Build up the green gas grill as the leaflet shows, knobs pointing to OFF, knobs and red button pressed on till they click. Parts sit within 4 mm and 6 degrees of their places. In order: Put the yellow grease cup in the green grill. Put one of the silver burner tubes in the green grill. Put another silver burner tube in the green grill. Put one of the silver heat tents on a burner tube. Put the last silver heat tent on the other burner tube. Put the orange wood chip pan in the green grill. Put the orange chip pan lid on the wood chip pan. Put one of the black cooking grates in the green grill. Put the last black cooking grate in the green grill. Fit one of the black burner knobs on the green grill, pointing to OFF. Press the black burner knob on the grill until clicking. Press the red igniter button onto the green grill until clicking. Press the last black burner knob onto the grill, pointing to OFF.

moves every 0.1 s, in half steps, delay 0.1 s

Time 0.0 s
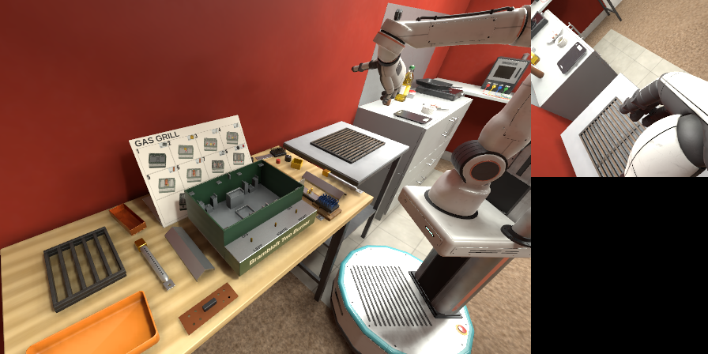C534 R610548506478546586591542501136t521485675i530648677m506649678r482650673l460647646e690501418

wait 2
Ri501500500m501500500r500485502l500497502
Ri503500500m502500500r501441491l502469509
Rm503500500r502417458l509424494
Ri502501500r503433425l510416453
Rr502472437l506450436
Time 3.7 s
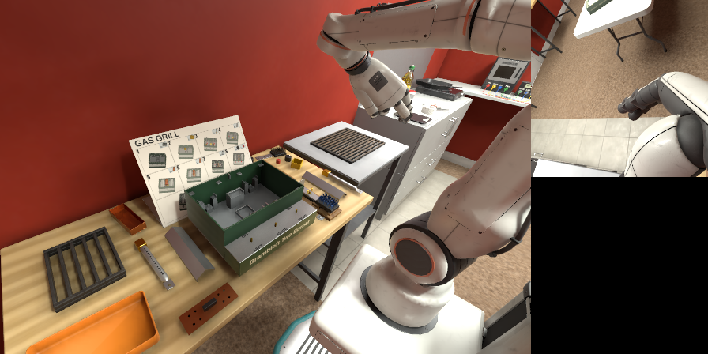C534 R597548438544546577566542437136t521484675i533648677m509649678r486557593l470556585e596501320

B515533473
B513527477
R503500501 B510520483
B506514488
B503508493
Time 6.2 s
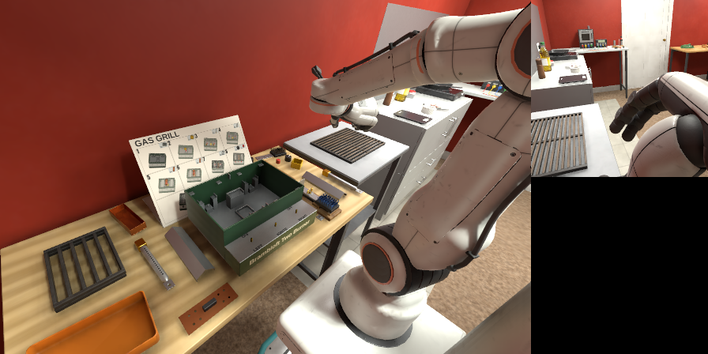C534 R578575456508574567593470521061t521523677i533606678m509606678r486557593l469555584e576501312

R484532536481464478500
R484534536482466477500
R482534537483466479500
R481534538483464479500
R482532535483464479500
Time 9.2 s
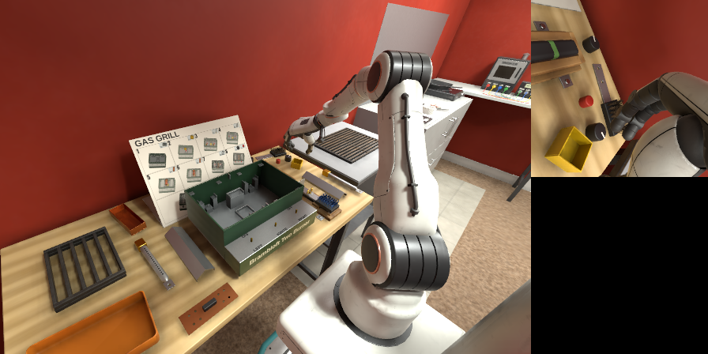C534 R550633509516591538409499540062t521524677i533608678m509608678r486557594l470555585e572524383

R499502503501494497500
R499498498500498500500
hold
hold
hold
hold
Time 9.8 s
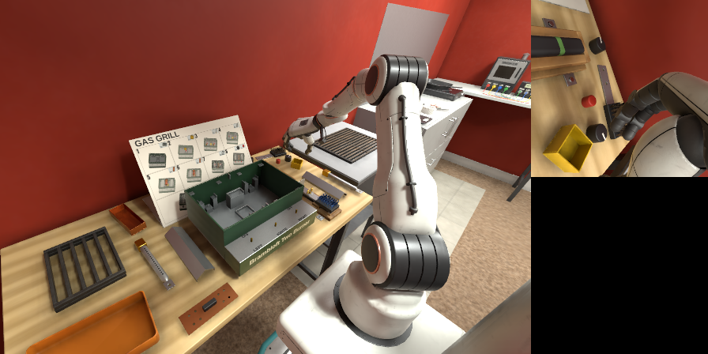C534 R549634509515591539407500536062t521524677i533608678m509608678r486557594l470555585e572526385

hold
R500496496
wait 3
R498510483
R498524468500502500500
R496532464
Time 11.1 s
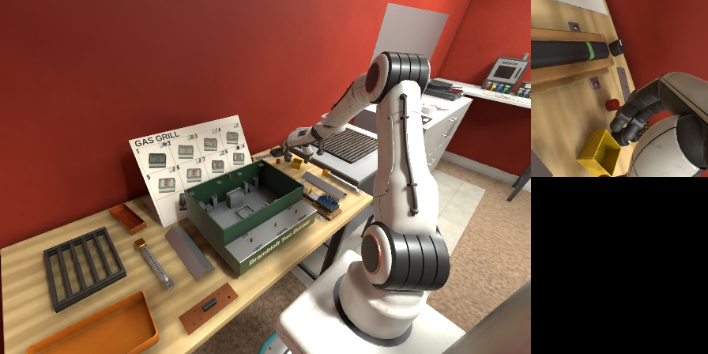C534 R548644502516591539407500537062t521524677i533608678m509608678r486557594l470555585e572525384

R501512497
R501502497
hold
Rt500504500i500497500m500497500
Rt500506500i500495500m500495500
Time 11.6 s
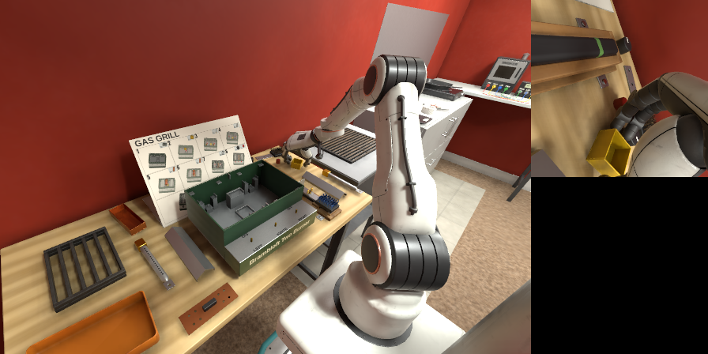C534 R549647502516591539407500537062t521524677i533608678m509608678r486557594l470555585e572526385

Ri500495500m500495500
Rt500505500i500495500m500495500
Rt500504500i500495500m500495500
Rt500504500i500495500m500495500
Rt500504500i500495500m500495500
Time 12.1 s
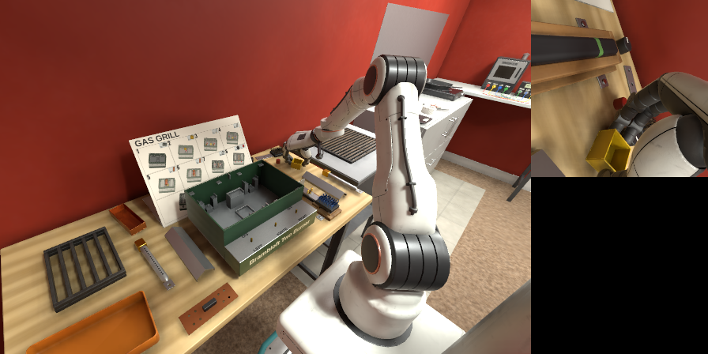C534 R549647502516591539407500537046t522532677i533600678m509599678r486557594l470555585e572526385

Rt500504499i500498499m500498499l500500499
Rt501513497i500495498m500495498r500501497l500501497
Rt501521495i499491498m500492497r500500496l501500496
Rt501523495i499490498m500490497r500500496l501501496
Ri499488498m500489497r500500496l501501496
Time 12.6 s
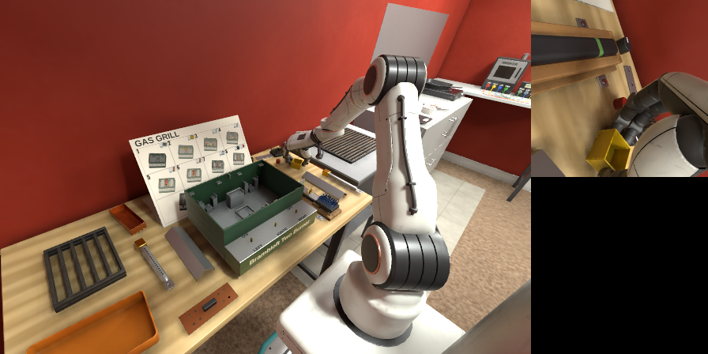C534 R549647502516591539407500537043t522534676i534598678m509598678r486557591l470556582e572526385

Rt502522495r500500496l501501496
Rm499489496r500501496
Rr500501496l500501497
hold
Ri498489497r500501496l500501497
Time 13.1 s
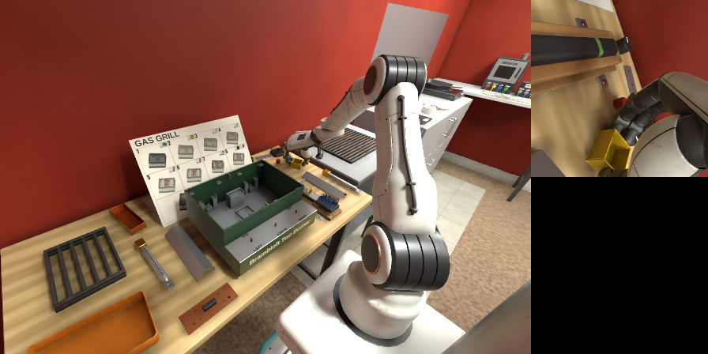C534 R549647502516591539407500537042t521534676i534597678m509598678r486558584l470558576e572526385

R501494497
R498472496r500501497l500501497
R495444494
R489418481503494501500r499502499
R482404467501488502500
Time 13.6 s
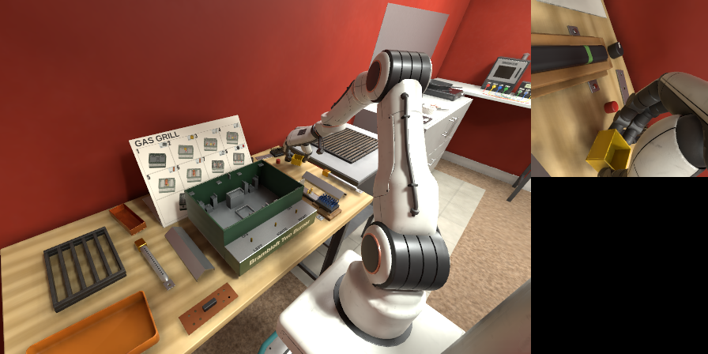C534 R548639501515591539407500536042t521534677i533598678m508598678r486559580l469559572e572524382

R473406449500484500500
R466420434499480498500
R460434422497474499500
R458444413497472499500
R456454408497470499500
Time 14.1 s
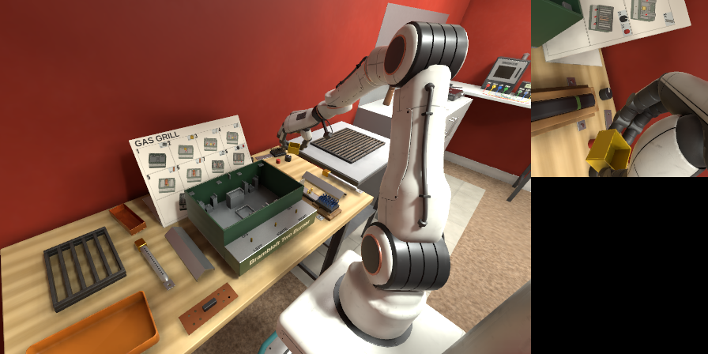C534 R539617485508590543402500518042t521534677i533598678m508598678r486560580l469559572e571511366

R454460404498470501500
R452466405498470501500
R451466403497468499500
R451466403496468500500
R450468404496466502500
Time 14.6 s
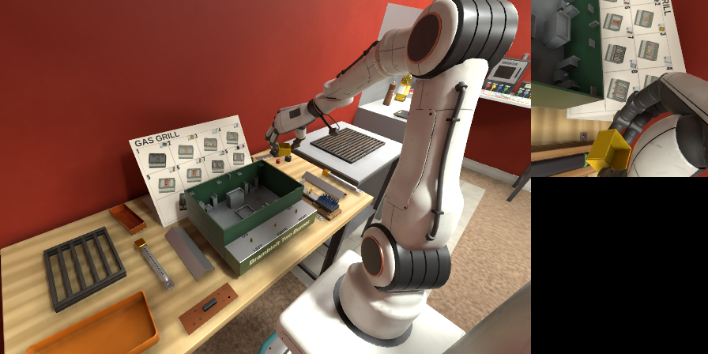C534 R525607459497590544401501490042t521534677i533597678m508598678r486560580l469559572e570504348

R451468406496466502500
R451468406496468500500
R449466407497468499500
R447468408498468501500
R448474405496468502500
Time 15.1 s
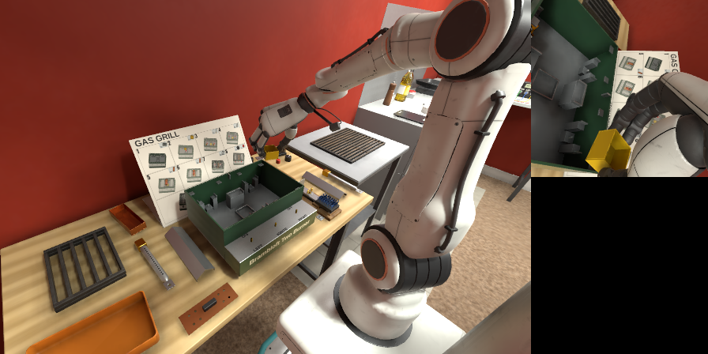C534 R511598434485590541408502461042t521534677i533597678m508598678r486560580l469559572e570501333

R449480407496468502500
R451492408496468502500
R456506413496468502500
R465528428496474502500
R474544450498482501500
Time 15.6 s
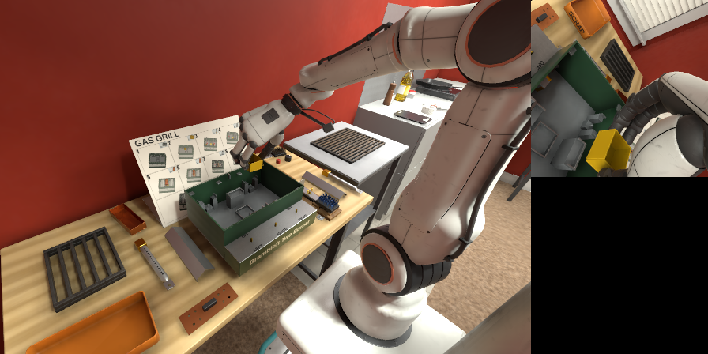C534 R497596410474590534423502436042t521534677i533597678m508598678r486560580l469559572e572500323

R486546471498490501500
R497538488
R501520497
hold
hold
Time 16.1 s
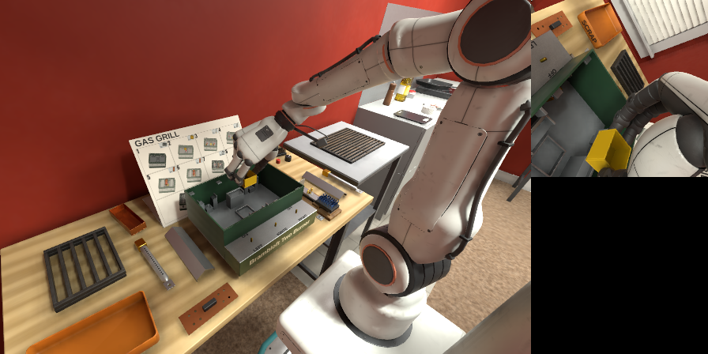C534 R494605404472591532427501432042t521534677i533597678m508598678r486560580l469559572e571500325

hold
hold
hold
R501500502
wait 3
R504514500498498501500
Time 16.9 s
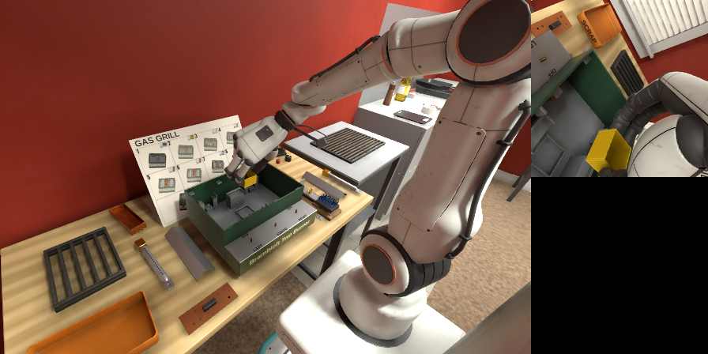C534 R494605405472591531427501432042t521534677i533597678m508598678r486560580l469559572e571500326

R506530499497496499500
R506548499
R502556499
R502560499
R502562499
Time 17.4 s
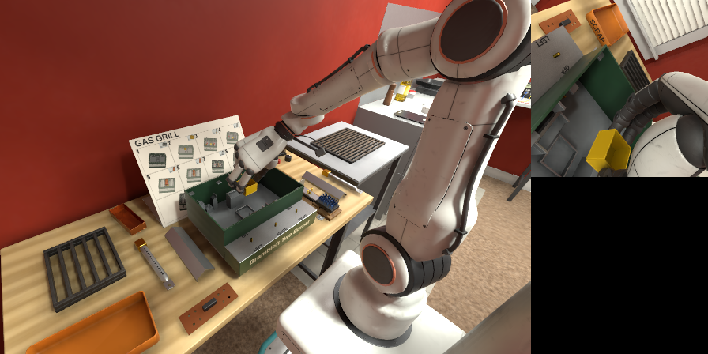C534 R495615405471591530428500430042t521534677i533597678m508598678r486560580l469559572e569501331

R502560499
R502558499
R502550499
R502536499
R503518496
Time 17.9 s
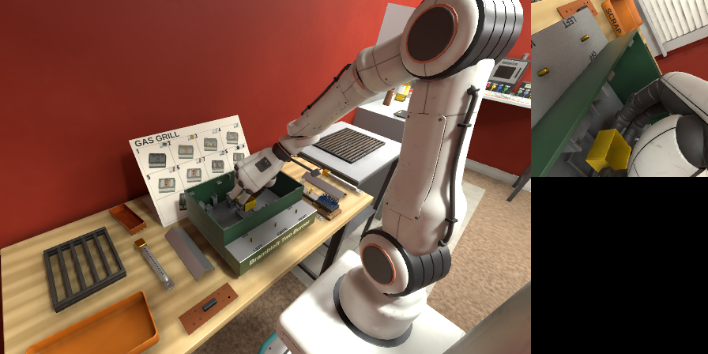C534 R495631405471591530428500430042t521534677i533597678m508598678r486560580l469559572e564502341

hold
R500498500
hold
hold
R500504500
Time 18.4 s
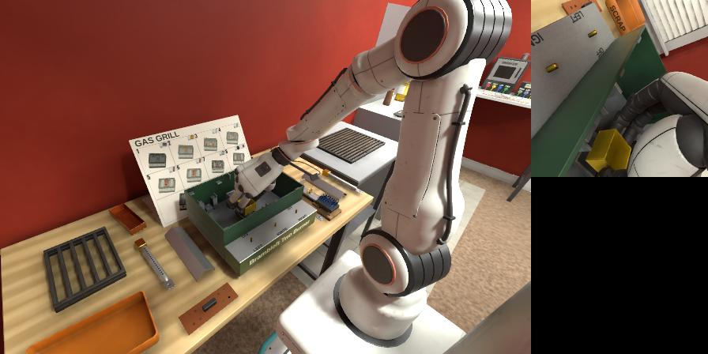C534 R495634405471591530428500430042t521534677i533597678m508598678r486560580l469559572e564503343

R500508500
R500510500
R500510500
R501510497
R502510499
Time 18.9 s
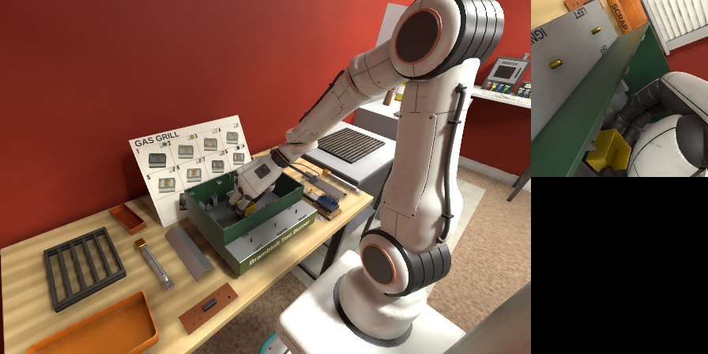C534 R494636405471591530428500430042t521534677i533597678m508598678r486560580l469559572e563503345

R502510499
R500510500
R502508499
R502506499
R502506499
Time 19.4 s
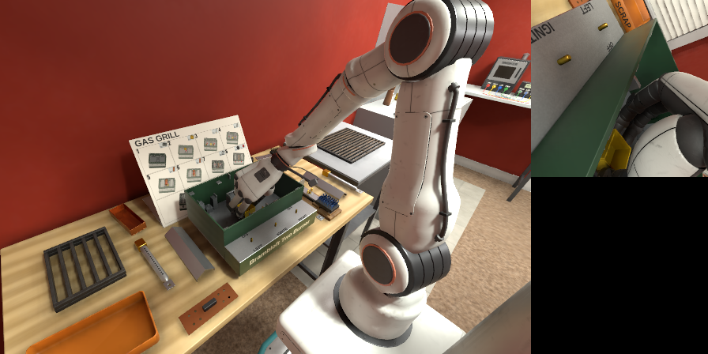C534 R494639405471591530428500430042t521534677i533597678m508598678r486560580l469559572e562504347

R500506500
R500498500
hold
hold
hold
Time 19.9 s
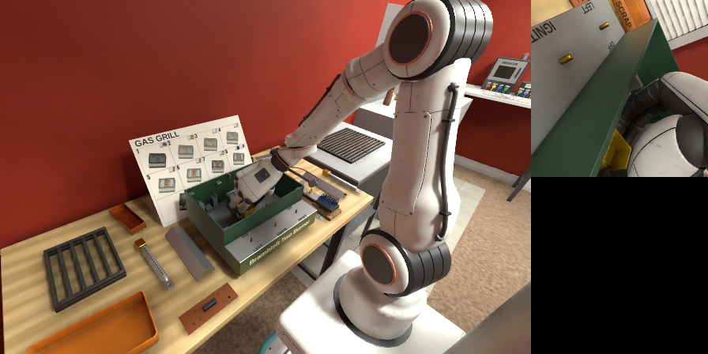C534 R494640405471591530428500430042t522534677i533597678m508597677r486560580l469559572e562504347

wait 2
Rt502515497i499493498m500493498r500501499
Rt500504500i500498500m500498500r500500499
Rt500499500i500501500m500501500r500499500
Rt500499500i500501500m500501500r500500501
Rt500499500i500502500m500502500
Rt500498500i500502500m500502500
Rt500495500i500505500m500505500r500499503l500499502
Rt500496500l501496504
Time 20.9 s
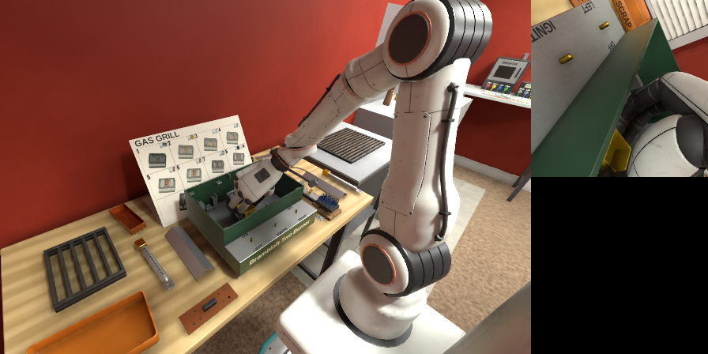C534 R494640405471591530428500430049t522530677i533601678m509601678r486560580l469559572e562504347

Rt500498500m500503500r500498509l501497507
Rr500499506l501499504
Rl501500503
Rr500500503l501500502
Rl500500502
Rr500500503l500500502
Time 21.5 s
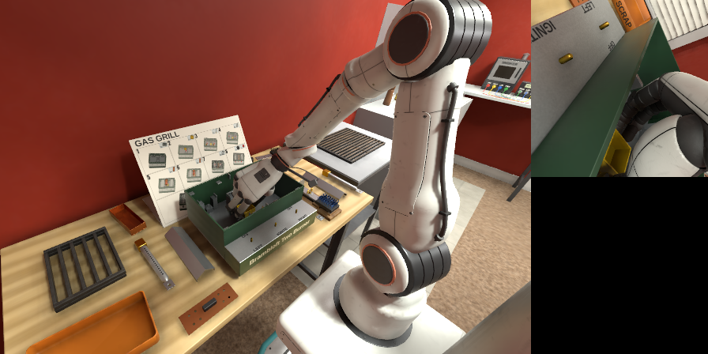C534 R494640405471591530428500430056t521527677i533605678m509605678r486558589l470556580e562504347

Rr500500503l500500503
Rr500499502
Rl501500502
R502492499t500505500i500496500m500496500
R502466499t500510500i500491500m500490500
R500436500t500504500i500499500m500499500
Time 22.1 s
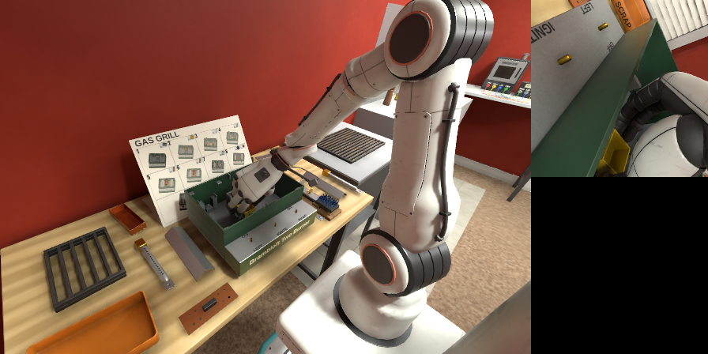C534 R495638405471591530428500430050t522530677i533602678m509602678r486557593l470556584e562504347

R498408501t500511498i500496499m500496498r500500497l500500498
R499394503498504501500t501519495i499491498m500491497r500500496l501500496
R504388509496510502500t500499500i500501500m500500501r500500499l501500500
R509396518497516504500t499495502i500499501m500499502r500500503l500500503
R513416527495526507500t500497501m500500501r500500502l500500502
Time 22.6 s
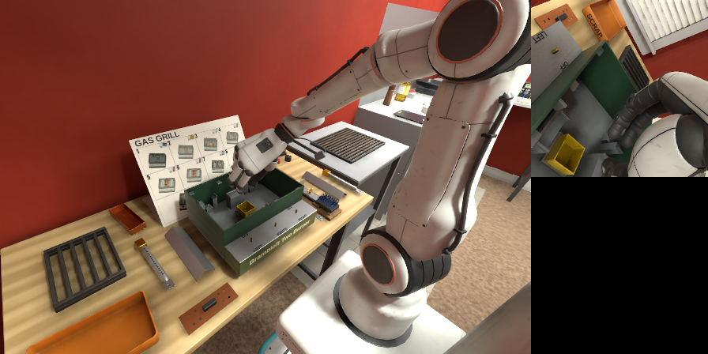C534 R495612406472591531425499434032t522542675i533597677m509596677r486557591l470556582e569501331

R516444532493534508500t500498501i500501500m500499500r500500502l500500502
R518470538493538508500t500499500i500499500m501500500l500500501
R522486541494538510500
R524500542494540510500m500499500
R527508542494540510500
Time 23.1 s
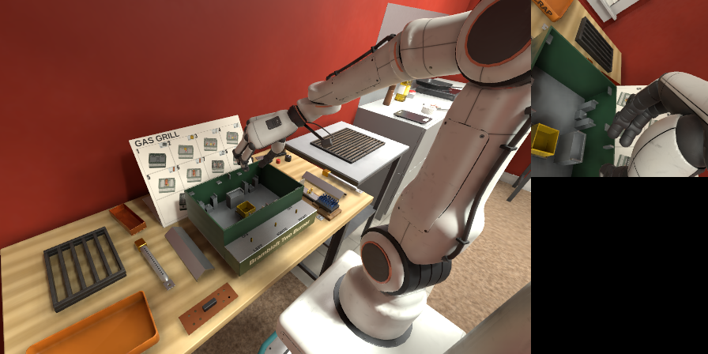C534 R500601416475591533408488463035t521539676i533595678m509595678r486557594l470555585e572500323

R530512543493540508500
R532516544495542507500
R533518546496542506500
R538518546495542507500
R540518545495542507500
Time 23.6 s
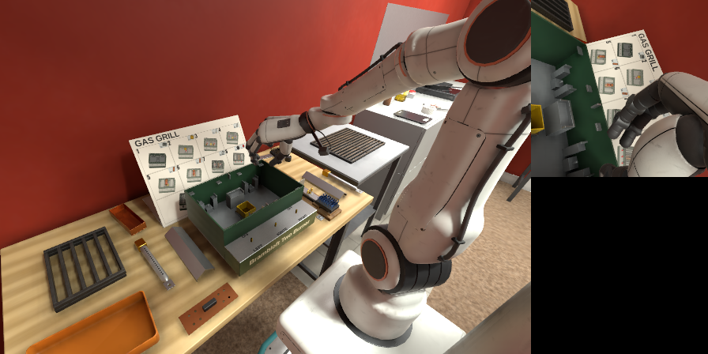C534 R509605429481592535402479502034t521539676i533595678m509594678r486557594l470555585e572500323

R540518547495542504500
R543516548495540504500
R546516549494542505500
R549518547493542503500
R550520545495542503500
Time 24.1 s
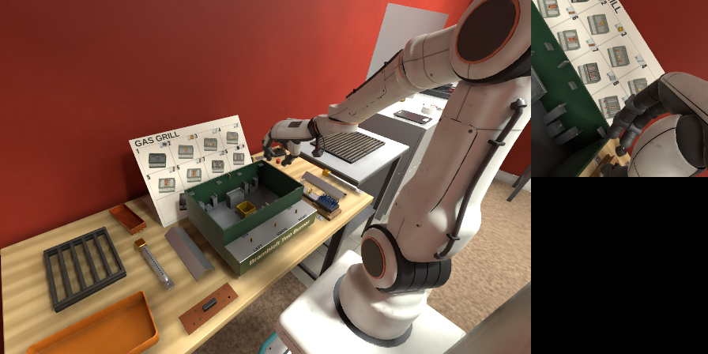C534 R521610442489593534412475541034t521539676i533595678m509594678r486557594l470555585e572500326

R552518544495542503500
R556518542495542503500
R557518544495542503500
R557518541495542503500
R558518539493542503500
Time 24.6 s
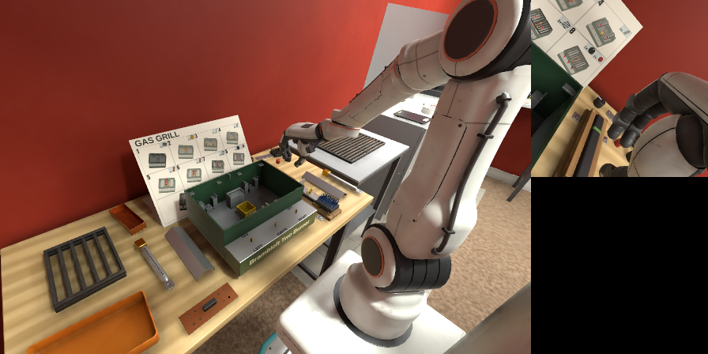C534 R536616454498595530436476573034t521539676i533595678m509594678r486557594l470555585e572500330

R559516536492542502500
R561516535492542502500
R560516533494542501500
R561516531494542501500
R563516530492542502500
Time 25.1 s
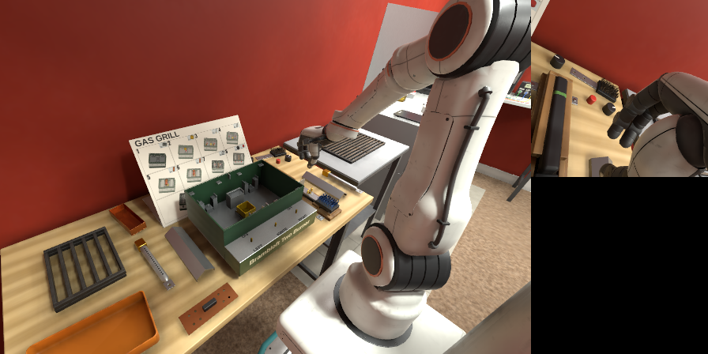C534 R553622463504598521471481594034t521539676i533595678m509594678r486557594l470555585e571501338

R564514527493542503500
R563512525493542503500
R562510523492540502500
R561512520490540503500
R560514518491542504500
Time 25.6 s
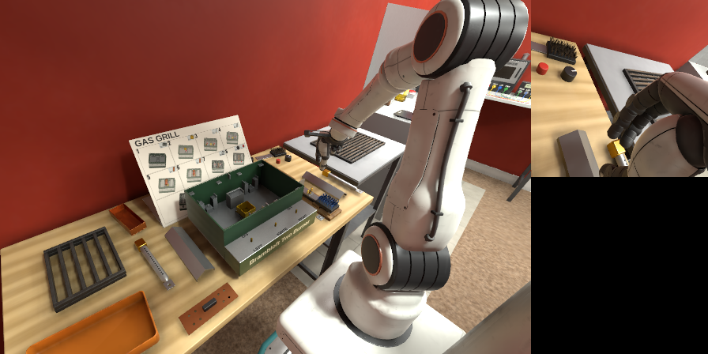C534 R570627469505599510511489599034t521539676i533595678m509594678r486557594l470555585e572503347

R559516516491542504500
R557518513491540504500
R556518511489540505500
R554516510489540505500
R551516509492538506500
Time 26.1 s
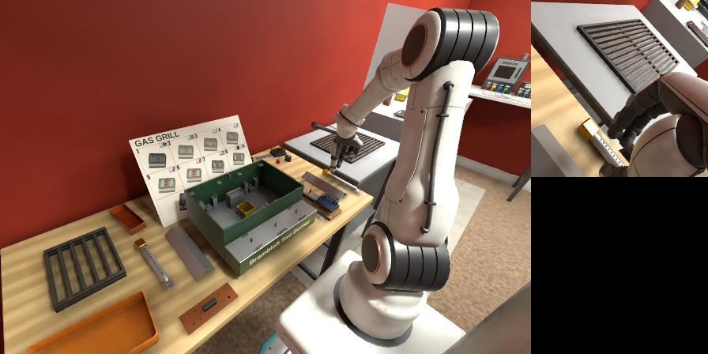C534 R586632473500600499549501587034t521539676i533595678m509594678r486557594l470555585e573507357

R545516505492536506500
R537514502492532506500
R525510501495522503500
R516506501496514502500
hold
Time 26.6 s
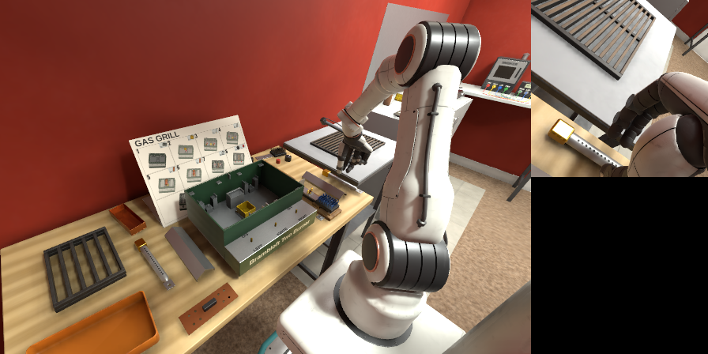C534 R596636474493599493571510570034t521539676i533595678m509594678r486557594l470555585e575511365

hold
hold
hold
R500514500
R500530500499502498500
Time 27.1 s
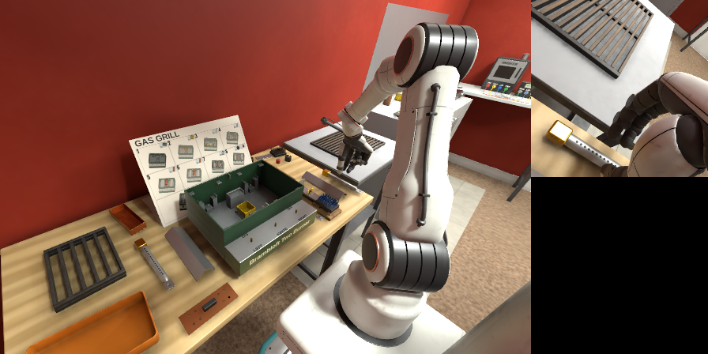C534 R596637474492599493572510569034t521539676i533595678m509594678r486557594l470555585e575512366

R500536500
R498530501502502499500
R499526498
R500526496
R501522497
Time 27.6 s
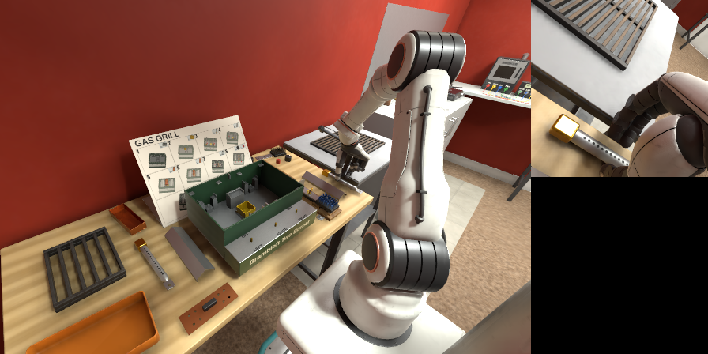C534 R596646474493599493573510568034t521539676i533595678m509594678r486557594l470555585e575515371

R501518497
R499510498
R498510496m500503501
Rt500504500i500495500m500497501
hold
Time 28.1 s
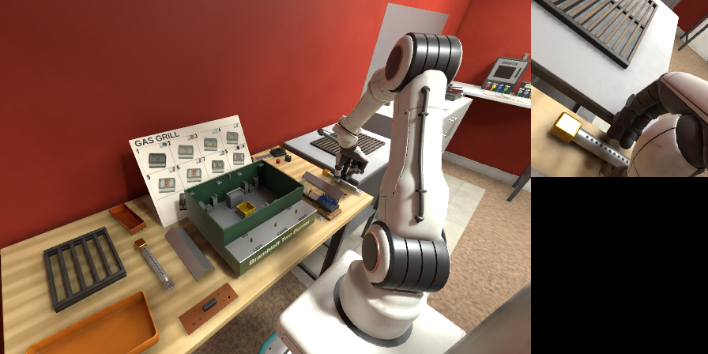C534 R596648475494600494573508568033t521539676i533594678m509592677r486557594l470555585e575516372

Ri500495500m500496501
Rt500503500i500495500m500496500
Rt500503500i500495500m500495500
Rt500503500i500495500m500495500
Rt500503500i500495500m500495500
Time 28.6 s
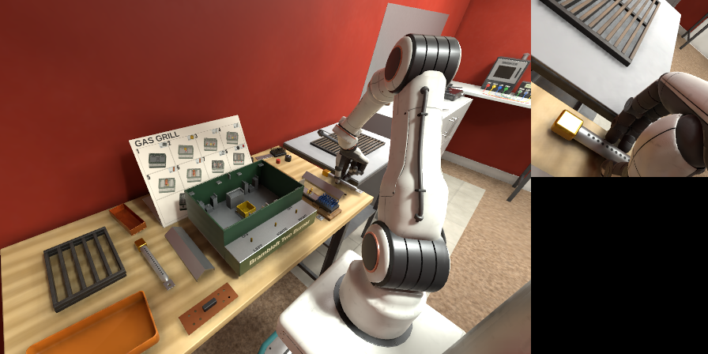C534 R596649474493600493573510568019t522545676i533586678m509584678r486557594l470555585e575516373

Rt500499500i500495500m500501500
Rt499500500i500499500m500499500
Rt501513497i499495498m500493497r500500498l501500498
Rt502527491i498489495m499487494r500500496l501500496
Rt504535487i497484494m499484492r500500496
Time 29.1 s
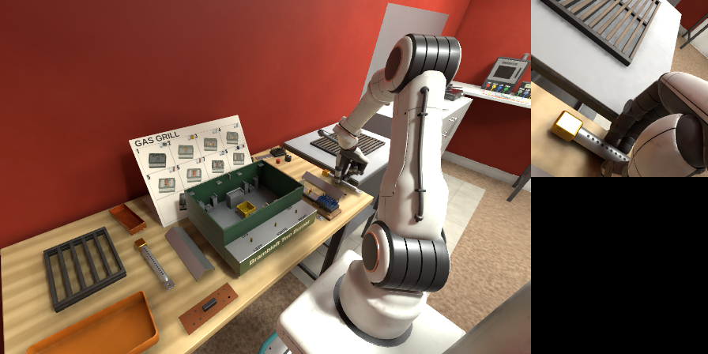C534 R596649474493600493573510568015t521545676i533582678m509582678r486557593l470556584e575516373

Rr500500496l501501496
Rm499484492r500500496l501501496
Rr499500496
Rr499501496l500501497
Rr500501496l500501497
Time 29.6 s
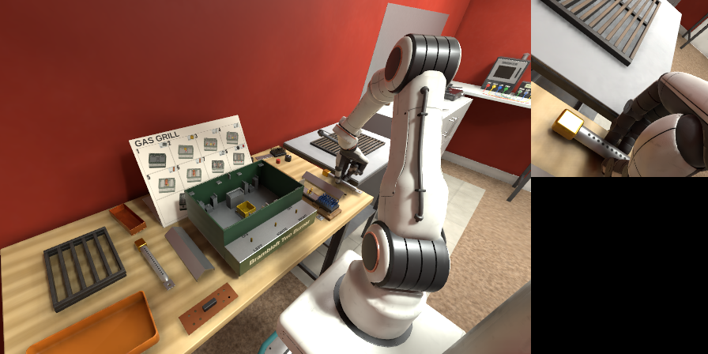C534 R596649474493600493573510568013t522547676i533582678m508582678r486557586l470557577e575516373

hold
Rr500501497l500501497
hold
Rr499502498l500501498
hold
hold
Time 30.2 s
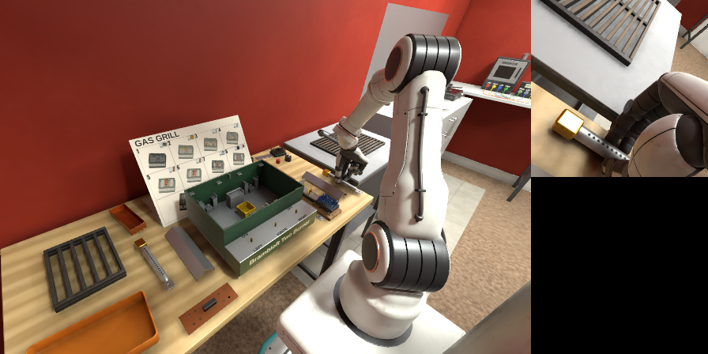C534 R596649474493600493573510568013t522547676i533582678m508582678r486559581l469559573e575516373

R499470498r500502499
R499442498497498499500
R491416495494492496500
R480406490489484496500
R468412484485476496500
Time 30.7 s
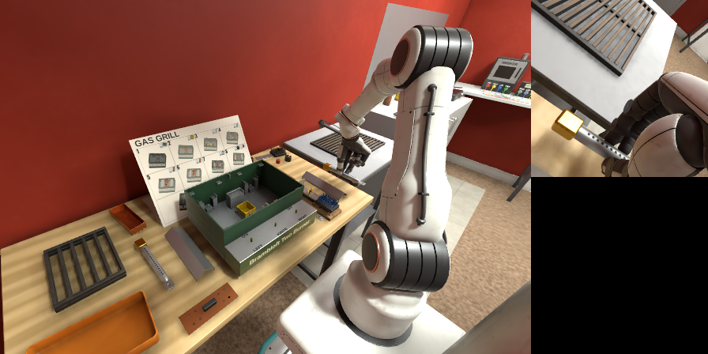C534 R595636473495599490570511570013t522547676i533582678m508581677r486561580l469559572e575513368

R461430479482470495500
R457448476480466496500
R457458476479464497500
R455470475479462499500t502532488i498483493m500484493r499501499
R455478475479462499500
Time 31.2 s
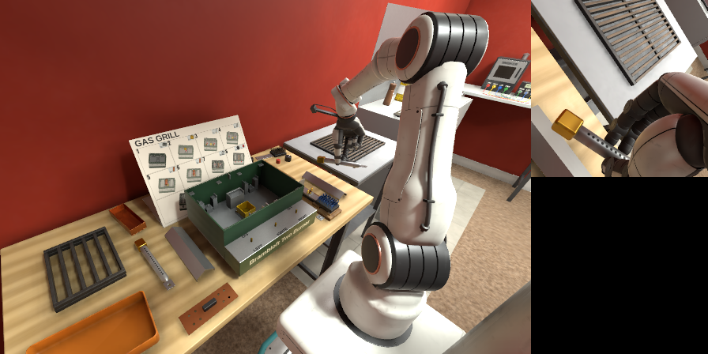C534 R585620467505596473548521585013t522547676i533582678m508581677r486561580l469559572e572508360

R457482474481462498500
R457484476482464500500
R457484476480462501500
R457484476481462502500
R459486475483462502500
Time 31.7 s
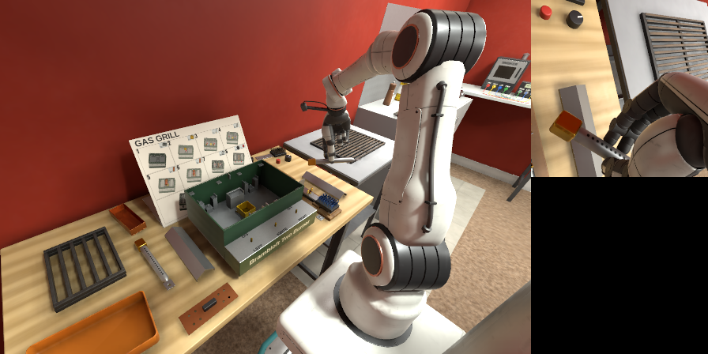C534 R574616460519590461515537592013t522547676i534581678m510582678r485561580l469559572e570508358

R459486475484462503500
R458486473484462503500
R461486474484464503500
R461486474485462505500
R464486475486462507500
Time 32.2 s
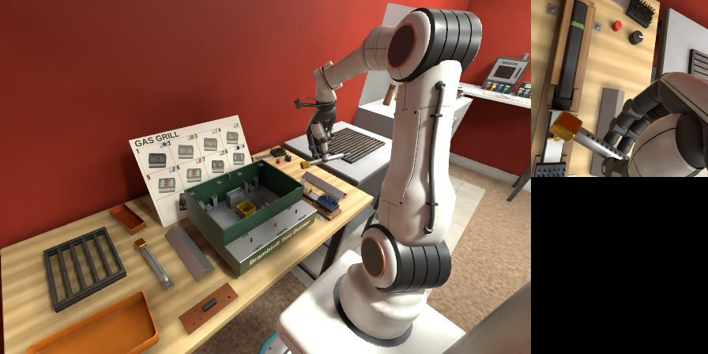C534 R563612453533584458482550585013t522547676i534581678m510582678r485561580l469559572e568507357

R463484473486462507500
R463484473486462507500
R464486475487464506500
R463486473488464508500
R465486473489462510500t504532488
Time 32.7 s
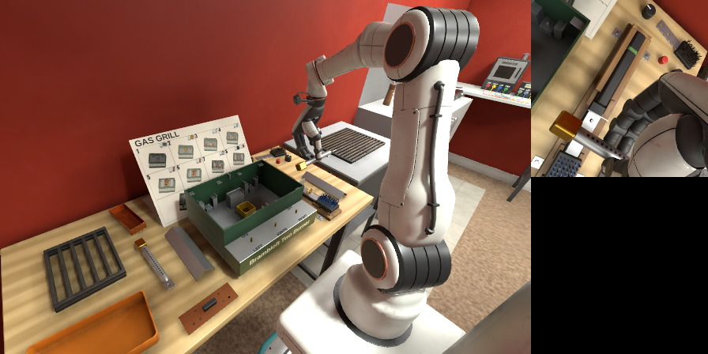C534 R553608447544581462451557566013t522547676i534581678m510582678r485561580l469559572e566507356

R465484473489462510500
R467484474489462510500
R467484474490462511500
R467484474490462511500
R465484473490462511500
